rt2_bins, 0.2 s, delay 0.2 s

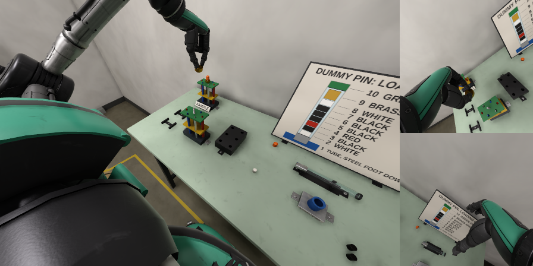R 564 -88 1314, 0 0 -100, 100 0 0, 96, tips 15 -12 123, 21 106 124, 4 106 125, -13 107 122, -28 104 102. L 441 337 1183, 2 0 -100, -100 6 -2, 1, tips 15 -36 123, 16 -60 124, 6 -45 63, -10 -43 56, -22 -41 51. Base. Head 39 43. Camera 101 52 1338, 51 45 -73, 62 -78 -5

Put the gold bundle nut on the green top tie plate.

0 128 128 128 128 128 128 0 128 128 128 128 128 128 128 128 128 128 128 128 128 128 128 127 130 92 128 128 128 255 127 131 129 127 125 129 128 128 128 128 127 127 128 128 128 128 128 128 128 128
